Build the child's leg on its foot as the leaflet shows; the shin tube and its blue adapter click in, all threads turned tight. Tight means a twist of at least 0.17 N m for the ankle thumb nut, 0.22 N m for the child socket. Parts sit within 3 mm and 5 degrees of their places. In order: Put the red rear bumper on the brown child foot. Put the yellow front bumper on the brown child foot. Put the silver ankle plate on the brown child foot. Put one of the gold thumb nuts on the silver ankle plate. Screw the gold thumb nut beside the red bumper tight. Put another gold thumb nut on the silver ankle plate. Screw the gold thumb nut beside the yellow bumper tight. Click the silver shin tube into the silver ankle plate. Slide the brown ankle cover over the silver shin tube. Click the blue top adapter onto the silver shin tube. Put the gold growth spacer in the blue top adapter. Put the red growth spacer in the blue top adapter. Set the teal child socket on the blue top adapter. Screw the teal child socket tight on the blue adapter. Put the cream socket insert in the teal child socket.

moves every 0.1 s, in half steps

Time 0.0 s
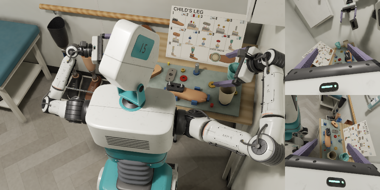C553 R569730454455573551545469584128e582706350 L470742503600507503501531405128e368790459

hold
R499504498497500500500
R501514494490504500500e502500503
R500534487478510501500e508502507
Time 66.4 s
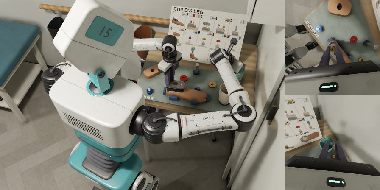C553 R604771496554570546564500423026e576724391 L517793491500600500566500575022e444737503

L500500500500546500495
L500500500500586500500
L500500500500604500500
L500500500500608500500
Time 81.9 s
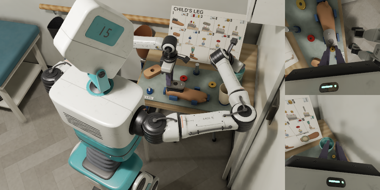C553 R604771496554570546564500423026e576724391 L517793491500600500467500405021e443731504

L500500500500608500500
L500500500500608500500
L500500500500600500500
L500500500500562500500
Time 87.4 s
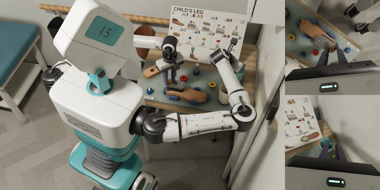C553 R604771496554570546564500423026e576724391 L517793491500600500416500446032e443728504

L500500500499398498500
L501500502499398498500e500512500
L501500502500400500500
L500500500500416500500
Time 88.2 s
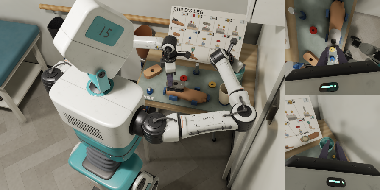C553 R604771496554570546564500423026e576724391 L517793491500600500505500400032e443730504

hold
R503508490493502510506 L497472502501500494500
R504516482484504519500 L490448507502498486500
R502524479481504524500 L474450519504496475500
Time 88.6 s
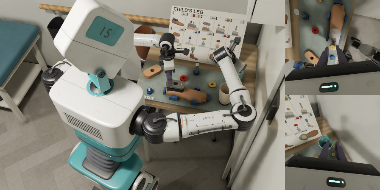C553 R605772494550577541563501422026e576723392 L516787492505600501506501400032e439728507

R500536477479504528500 L459466528503496468500
R503540478477506530500 L451476534502496463500
R502542479477506530500 L446484535502496463500
R498542481477504530500 L444492535502494463500
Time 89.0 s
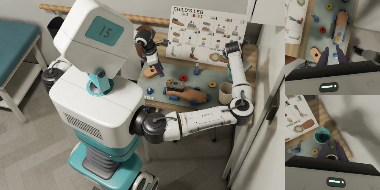C553 R605780490535590527560501420032e575723398 L507782498528596504509502400032e414731519

R497548482479504528500 L444496535502494463500
R497570490488504517500 L445500534502496463500
R500594497 L447504532502496463500
R500592500 L454510529503496468500
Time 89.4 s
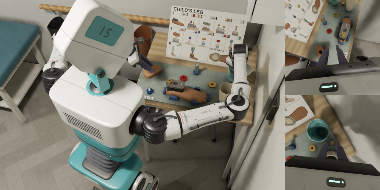C553 R605796487520597515557501418032e574728404 L493781507557581509514501401032e383739519

R500574500500500500500 L464516522504496475500
R501550502 L478516514502498483500
R501532502 L490514507500498490500
R500518500 L498510504501498494500
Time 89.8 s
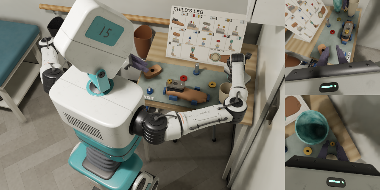C553 R605809487519597514557501418032e573733405 L488784510568572511516500401032e368743515

R500508500 L500506500500500497500
R500504500
hold
hold
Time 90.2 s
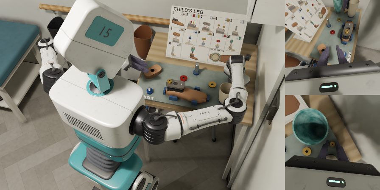C553 R605810487520597515557501418032e573734405 L488785510569571512516500401032e367744514

hold
R502514499
R502528499
R502528499
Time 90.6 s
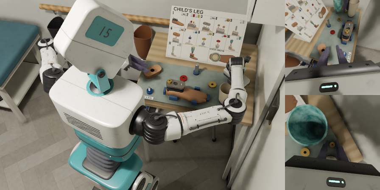C553 R605813487519597514557501418032e573735406 L488785510569571512516500401032e367744514

R500518500
R499510498
hold
hold
R500498500500500500485
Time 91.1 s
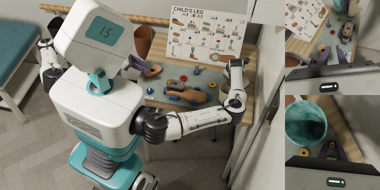C553 R605816487520597514557501418032e572736406 L488785510569571512516500401032e367744514

hold
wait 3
R500500500500500500494
hold
hold
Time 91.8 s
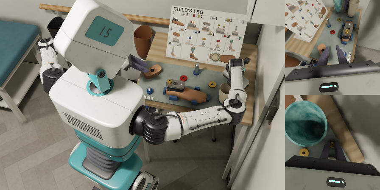C553 R605815487520597514557501418022e572736406 L488785510569571512516500401032e367744514

R497478502
R492458506
R481452512e502472506
R473456518
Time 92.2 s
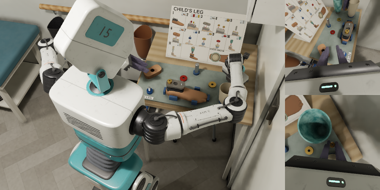C553 R602807489520597515557501418022e573733406 L488785510569571512516500401032e367744514

R464462522
R461470524 L500502500
R459474526
R458476527
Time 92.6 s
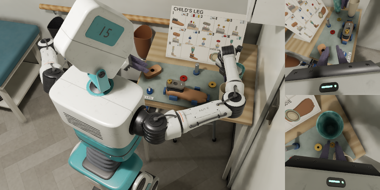C553 R593801494520597514557501418022e572729409 L488785510569571512516500401032e367744514

R456478528
R454482529
R456484528
R453482528500498500500
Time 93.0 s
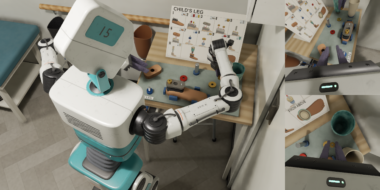C553 R583796500520597514558500418022e570728415 L488785510569571512516500401032e367744514

R446478521500490500500
R438476511500480500500
R432472496500472500500
R426468485500466500500
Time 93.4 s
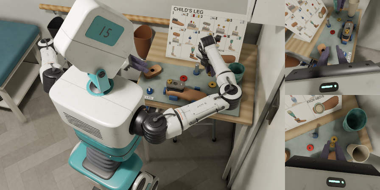C553 R569791501518597518571500429022e569726416 L488785510569571511516500401032e367744514

R424464479500462500500
R424466475498462501500
R425468474498464501500
R425468474498464501500
